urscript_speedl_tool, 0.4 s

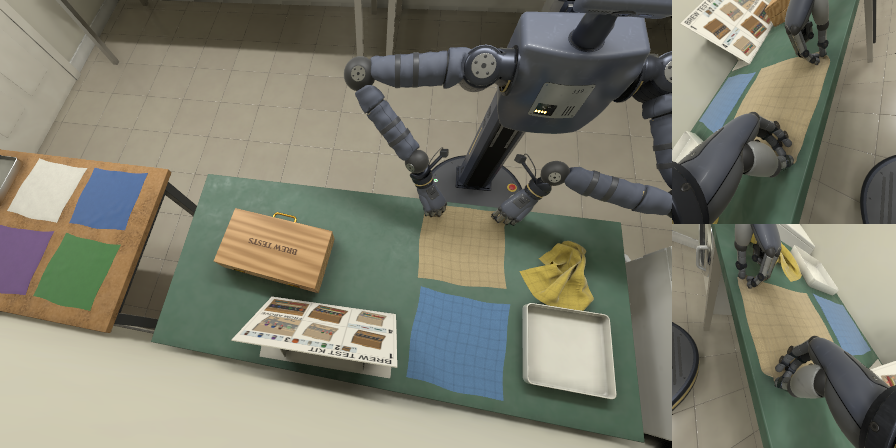R 230 1144 481, 0 100 0, 57 0 -82, 2, tips 15 43 125, 24 64 125, 6 55 126, -10 40 66, -21 39 59. L 458 1144 445, -1 100 0, 80 0 59, 6, tips 14 -40 125, 24 -66 125, 6 -55 126, -10 -40 66, -22 -39 60. Base. Camera 1960, -9 93 35, 100 10 0

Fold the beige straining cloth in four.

speedl(in_tool([0.001, 0.000, -0.002, -0.01, 0.00, 0.00]), a=5) # right
rq_move(255) # right
set_thumb([0.007, 0.058, -0.029]) # right
set_index([-0.005, -0.031, -0.010]) # right
set_middle([-0.002, -0.032, -0.016]) # right
set_ring([0.000, 0.000, -0.007]) # right
set_little([-0.001, 0.000, -0.006]) # right
speedl(in_tool([-0.002, 0.001, -0.001, 0.00, 0.00, 0.00]), a=5) # left
rq_move(255) # left
set_thumb([0.003, -0.017, -0.006]) # left
set_index([-0.001, 0.005, -0.001]) # left
set_middle([0.000, 0.006, -0.003]) # left
set_ring([0.000, 0.000, -0.003]) # left
set_little([0.000, 0.000, 0.000]) # left
set_base([0.000, 0.000, 0.000])
